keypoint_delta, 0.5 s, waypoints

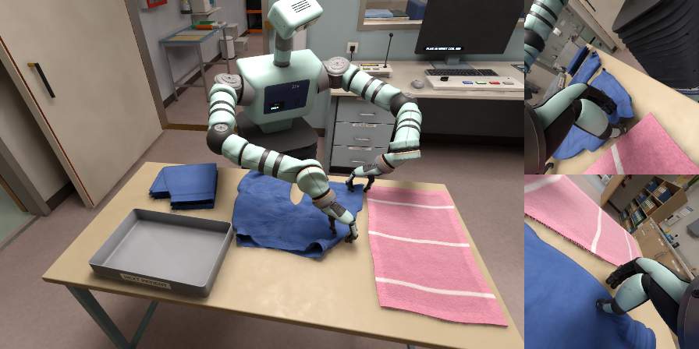R 196 633 541, 5 100 -3, 78 -5 -63, 31, tips 13 18 104, 18 61 106, 4 61 105. L 300 633 739, -3 100 0, 97 3 -24, 29, tips 13 -18 105, 18 -60 105, 3 -60 105. Base. Camera 653, -3 60 80, 100 5 0

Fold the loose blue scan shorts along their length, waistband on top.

R501504500497501503503500497t500500500i500500499m500500500 L499503500496501502505501499t500500499i500500500m500500500 B500500500
